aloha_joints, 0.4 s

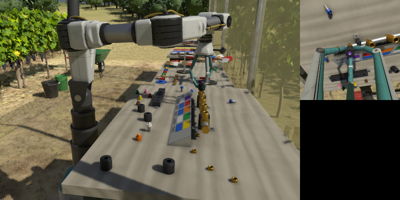R joints 98 29 -88 79 -88 94 15, 597 -71 96, 0 0 -100, -81 -58 0, 25, tips 0 -19 198, 16 9 199, -16 12 199. Torso joints 301. Base. Camera 328 -1156 387, 2 95 -31, 100 -2 0
[1.708, 0.511, -1.534, 1.386, -1.532, 1.649, 0.254, 0.14, 0.000, -0.019, 0.198, 0.016, 0.009, 0.199, -0.016, 0.012, 0.199, 0.301, 0.000, 0.000, 0.000]

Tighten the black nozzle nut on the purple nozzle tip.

[1.713, 0.511, -1.540, 1.388, -1.528, 1.643, 0.958, 0.06, 0.000, 0.005, 0.189, -0.014, -0.008, 0.185, 0.013, -0.008, 0.185, 0.301, 0.000, 0.000, 0.000]
